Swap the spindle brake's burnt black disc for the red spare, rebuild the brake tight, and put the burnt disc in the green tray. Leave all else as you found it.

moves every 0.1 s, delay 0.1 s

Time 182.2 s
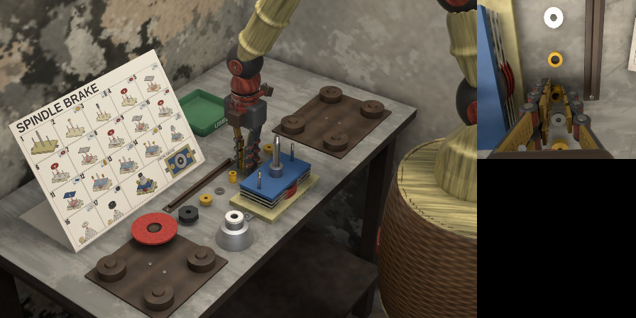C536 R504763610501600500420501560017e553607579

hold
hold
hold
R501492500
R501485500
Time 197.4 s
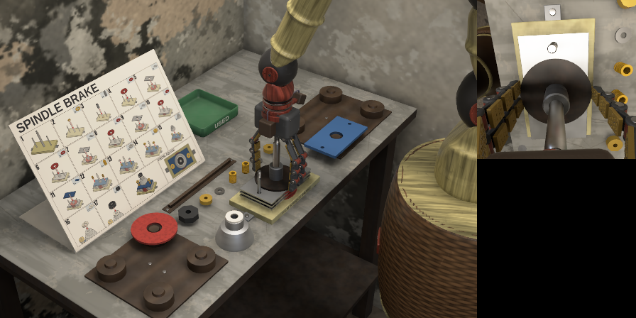C536 R521756589501600500420501560098e566594566

R501499500
hold
hold
R501494500
R501487500
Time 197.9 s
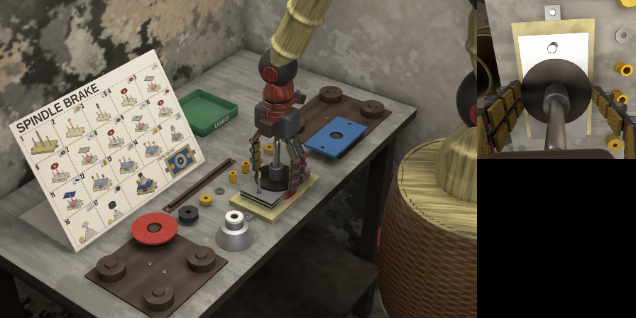C536 R521756589501600500420501560097e566594566

R501476500
R501468500
R501464499
R500464499
R500464500
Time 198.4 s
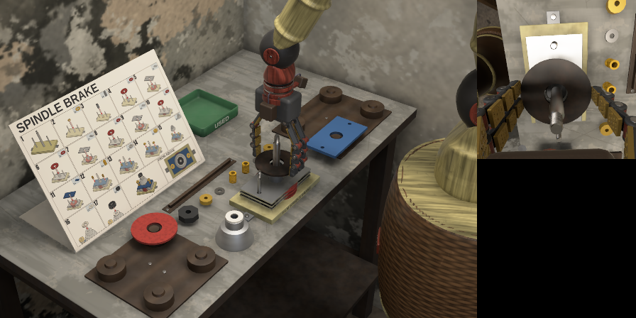C536 R522743589501600500420500560097e573587562

R500464500
R501464500
R501466503
R504475513
R507486525
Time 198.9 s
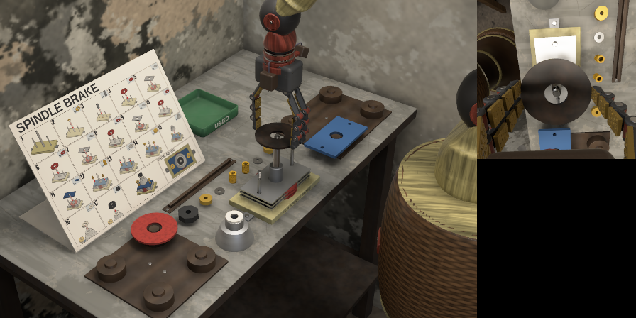C536 R521725589501600500420500560097e585579556

R509499538
R511508546
R513514550
R514515550
R514515550
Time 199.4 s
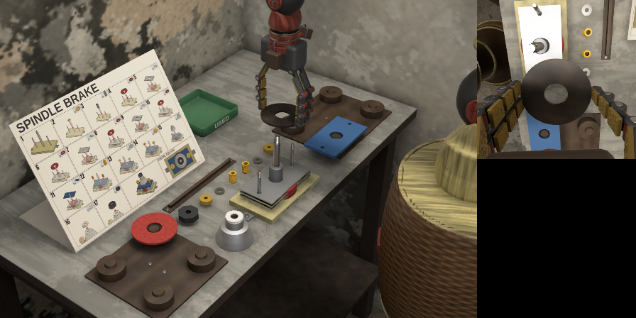C536 R525725609501600499420502560097e583581565

R514514550
R513514550
R513515550
R513516549
R512518546
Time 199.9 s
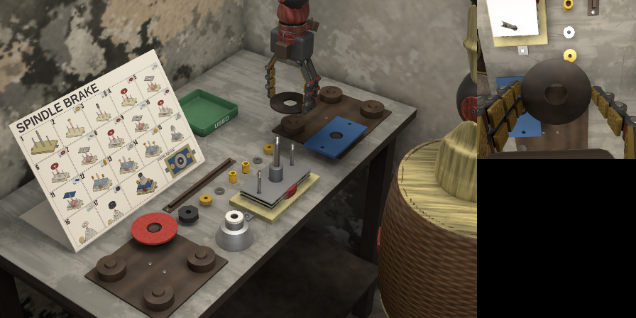C536 R531734636501600498420502560097e579589582

R511523539
R509528531
R506532519
R503533510
R501526503
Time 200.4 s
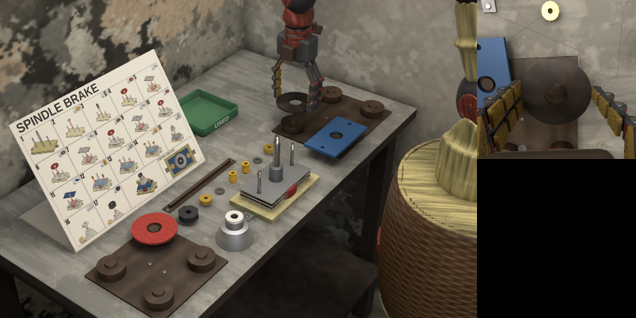C536 R536748656501600499420502560097e576601598

R500515500
R501505498
R501500498
hold
hold
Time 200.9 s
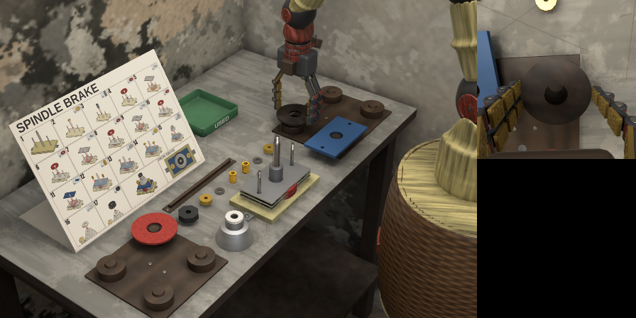C536 R536756657501600500420501560097e574606602

hold
hold
R501498498
hold
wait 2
R499500497
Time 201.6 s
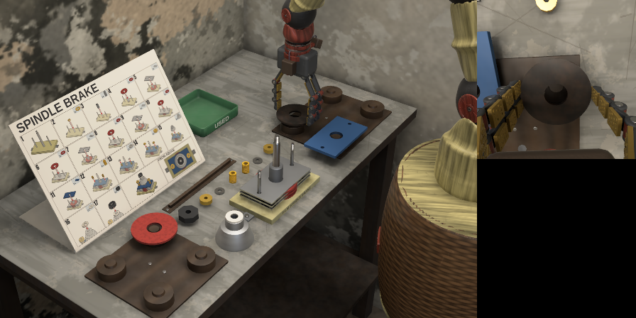C536 R536756657501600500420501560097e574606602

R497502495
R497504495
R498504495
R499504497
R500504498
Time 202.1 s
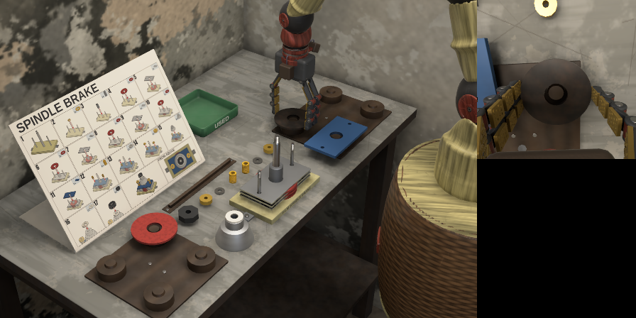C536 R534758655501600500420501560097e572607602

hold
hold
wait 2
R501499499501500501515
hold
R501498499500499500500
